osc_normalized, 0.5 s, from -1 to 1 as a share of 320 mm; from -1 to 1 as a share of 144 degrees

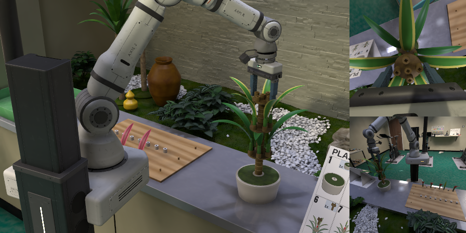R 487 -361 384, 0 1 -100, 43 90 0, 76. Base. Camera -988 -831 999, 80 44 -41, 47 -88 -2

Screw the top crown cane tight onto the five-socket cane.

[0.002, 0.000, 0.014, 0.000, 0.000, 0.300, -0.39, 0.000, 0.000, 0.000]
